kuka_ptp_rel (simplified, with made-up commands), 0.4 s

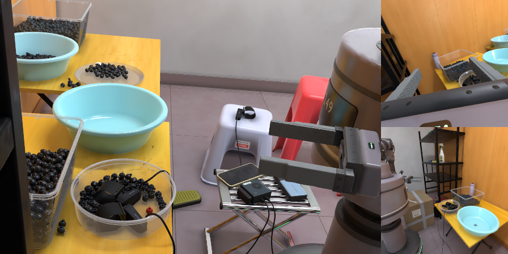R joints -78 71 124 -115 101 -15, 334 200 322, 94 -33 -7, -33 -94 -3, 110. Torso joints 76. Camera 517 729 634, -10 -87 -48, -99 6 10

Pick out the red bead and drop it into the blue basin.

PTP_REL {A1 0.00, A2 0.27, A3 -0.23, A4 -0.01, A5 0.00, A6 0.04}
SET_torso({t1 -30.7})
